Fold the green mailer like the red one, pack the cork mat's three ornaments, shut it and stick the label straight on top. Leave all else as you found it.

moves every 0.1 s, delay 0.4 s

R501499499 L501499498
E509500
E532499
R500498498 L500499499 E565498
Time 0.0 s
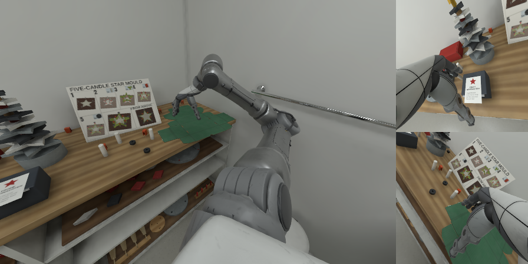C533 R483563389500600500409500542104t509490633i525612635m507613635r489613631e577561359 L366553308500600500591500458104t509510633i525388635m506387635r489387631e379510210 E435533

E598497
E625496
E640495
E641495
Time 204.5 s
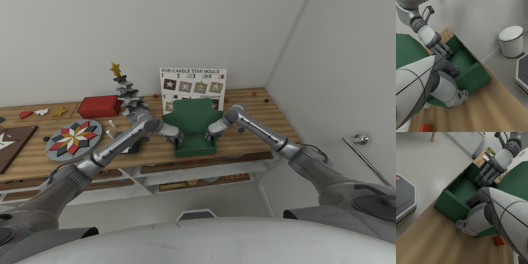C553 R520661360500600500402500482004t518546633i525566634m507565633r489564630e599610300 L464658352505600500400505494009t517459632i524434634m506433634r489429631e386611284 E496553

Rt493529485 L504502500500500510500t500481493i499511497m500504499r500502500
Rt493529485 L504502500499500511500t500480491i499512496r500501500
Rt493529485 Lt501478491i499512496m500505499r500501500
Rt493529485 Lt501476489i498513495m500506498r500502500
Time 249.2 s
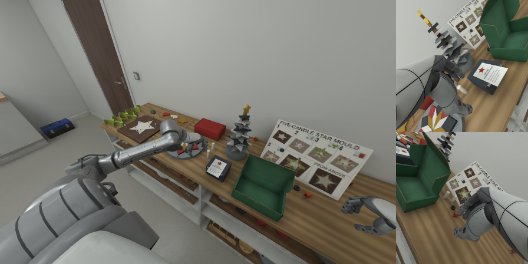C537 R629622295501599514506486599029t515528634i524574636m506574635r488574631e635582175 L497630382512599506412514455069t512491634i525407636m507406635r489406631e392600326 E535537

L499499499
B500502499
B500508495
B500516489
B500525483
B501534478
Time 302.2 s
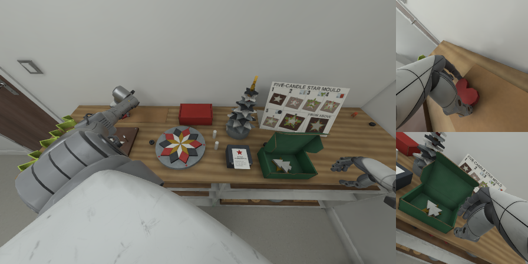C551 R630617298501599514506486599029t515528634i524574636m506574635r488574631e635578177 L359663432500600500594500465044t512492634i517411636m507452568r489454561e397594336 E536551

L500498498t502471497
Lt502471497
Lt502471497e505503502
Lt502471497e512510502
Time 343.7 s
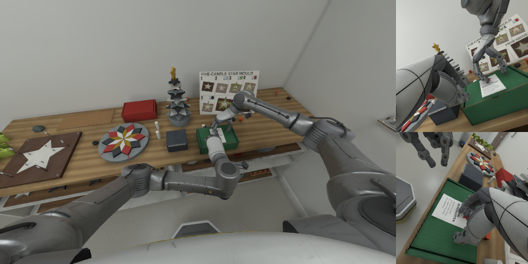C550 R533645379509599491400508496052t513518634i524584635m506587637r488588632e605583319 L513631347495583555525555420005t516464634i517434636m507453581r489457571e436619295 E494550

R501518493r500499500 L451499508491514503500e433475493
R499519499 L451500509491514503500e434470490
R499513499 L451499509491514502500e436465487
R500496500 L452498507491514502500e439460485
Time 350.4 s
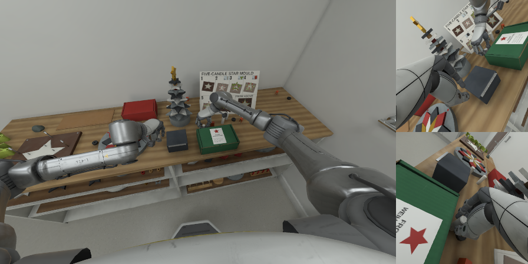C550 R506657398500600500400500494016t515532635i526563636m507566636r489563631e575589330 L451625353505599513467514407005t516464634i517434636m507453581r489457571e361582281 E494550

Rt501511497i499494498m500500498
Rt501511498
Rt501510498i499494498m499498499
Rt501509498m499497499
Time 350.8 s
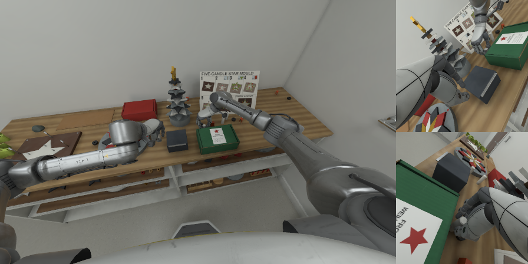C550 R506657398500600500400500494016t515529635i525563636m507560636r489557631e575589330 L451625353505599513467514407005t516464634i517434636m507453581r489457571e361582281 E494550

Rt501509498
Rt500509498
Rt500509498i499493498
R502498499t500509498
R510492500t500509498
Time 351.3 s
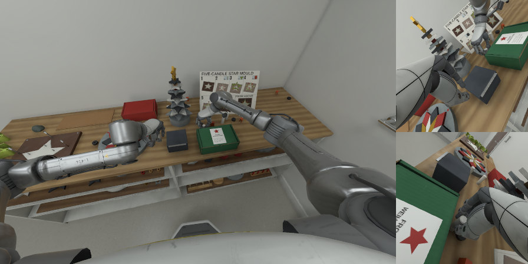C550 R506657398500600500400500494014t516532634i525563636m506562635r489556631e575589330 L451625353505599513467514407005t516464634i517434636m507453581r489457571e361582281 E494550

R519487502500501500500t500509497
R530490503500502500500t500509497
R536496503500502500500t500509498
R534501503500502501500t500509498
R526505503t500509498
R515508501t500509498
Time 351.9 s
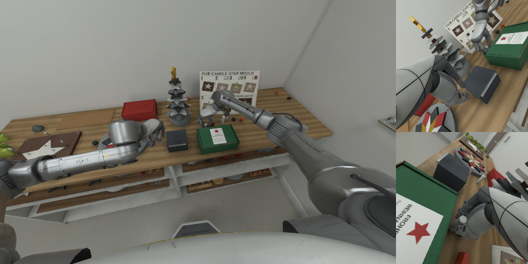C550 R510654399501600500400501495013t516532634i525562636m506562635r489556631e579588329 L451626353505599513467514407005t516464634i517434636m507453581r489457571e361582280 E494550

R505507499t500509498
R500504499500500499500t500509498
Rt500509498m501498500
Rt500510497
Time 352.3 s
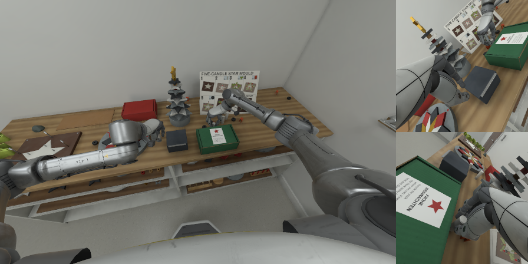C550 R523655401500600500400500498013t516532634i525562636m506562635r489556631e585587327 L451625353505599513467514407005t516464634i517434636m507453581r489457571e361582281 E494550

Rt499509498
Rt500507498i499495498m500499499
Rt500502500i500498500m500499500
Rt500499500i500501500m499500500
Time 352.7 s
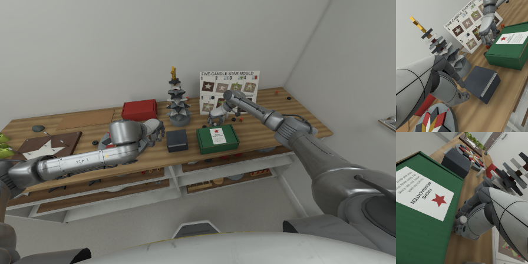C550 R525657401500600500400500498013t516532634i525562636m506562635r489556631e585588327 L451625353505599513467514407005t516464634i517434636m507453581r489457571e361582281 E494550

Rm500501500r500501500
Ri500501500r500502500
Rt500499500i500501500m500502500
Rt500497500i500504500m500504500r500504500
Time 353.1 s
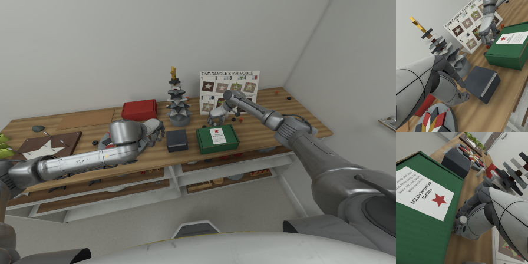C550 R524657401500600500400500498015t515531635i526563636m507562636r489556631e584588327 L451625353505599513467514407005t516464634i517434636m507453581r489457571e361582281 E494550

Rt499494500i500508500m500509500r500509500
Rt499492500i500511500m500512500r500513500
Rt499493500i500511500m500511500r500516500
Rt499496500m500507500r500512500
Rt500499500r500507500
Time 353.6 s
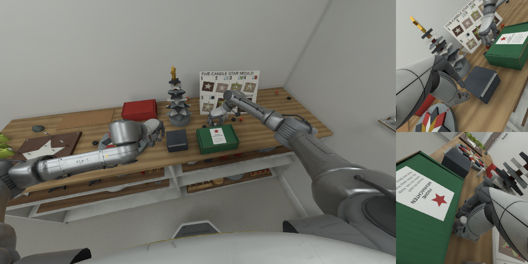C550 R524657401500600500400500498021t515529634i525566636m507565635r489560631e584588327 L451625353505599513467514407005t516464634i517434636m507453581r489457571e361582281 E494550

Rt500502500
Rr500501500
hold
hold
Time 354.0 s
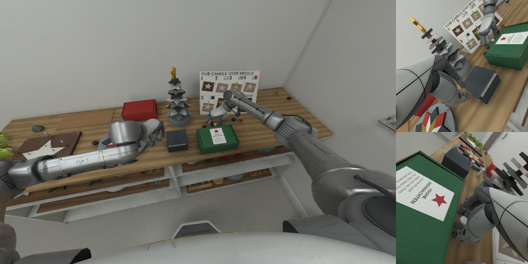C550 R524657401500600500400500498040t514521634i525578636m507578635r489577631e584588327 L451625353505599513467514407005t516464634i517434636m507453581r489457571e361582281 E494550

hold
hold
R500498498
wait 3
R499480499500502500500e505490503
R497464500500505500500t500499500r500501500
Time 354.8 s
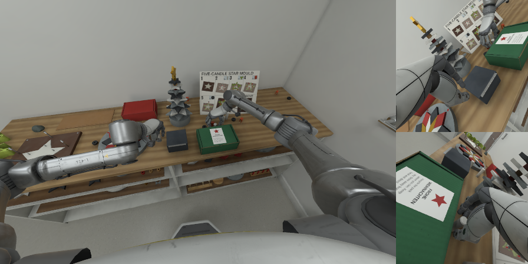C550 R524657401500600500400500498039t514523634i525578636m507578635r489579631e585588327 L451625353505599513467514407005t516464634i517434636m507453581r489457571e361582281 E494550

R494466501501510500500t500498500i499502500m500502500r500502500
R490480500500514500500t500499500i499500500m500501500r500501500
R488489502500516500500t500497500i500503500m500503500r500503500
R487493502500517501500t500500499i500500499m500501500r500501500
R488495502500517501500t499497500i500504500m500503500r500503500
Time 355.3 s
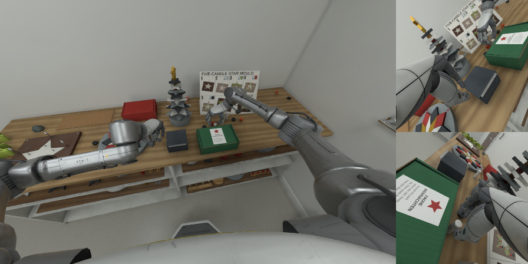C550 R524649401500600500400500501039t514523634i525578636m507578635r489579631e588585327 L451626353505599513467514407005t516464634i517434636m507453581r489457571e361582280 E494550

R488495502500517500500t500499500i500501500m499500500r501500500
R488496502501517500500t499496500i500504500m500503500r500503500
R487496502501516500500t500499500i500501500m500501500r500501500
R487497501500516500500t499496500i500504500m500504500r500504500
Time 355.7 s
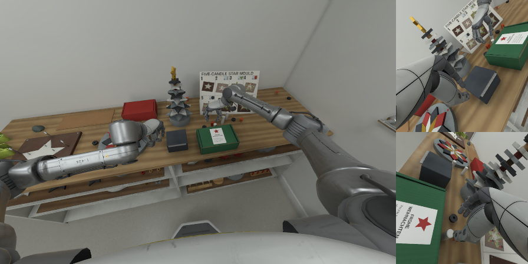C550 R519643402500600500403500524043t514521634i525580636m507581635r488582631e591585326 L451626353505599513467514407005t516464634i517434636m507453581r489457571e361582281 E494550

R488497502500517501500t500499500i500501500m500501500r500501500
R488497502501517501500t499496500i500504500m500504500r500504500
R489497502501516500500
R493497500501510500500e492503502
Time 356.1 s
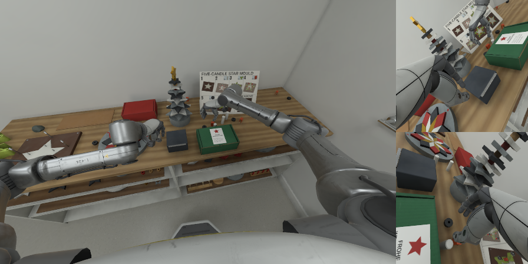C550 R514642404501600500412501547049t513518634i525583636m506583636r489584631e591587325 L451626353505599513467514407005t516464634i517434636m507453581r489457571e361582281 E494550

hold
R500499499
hold
hold
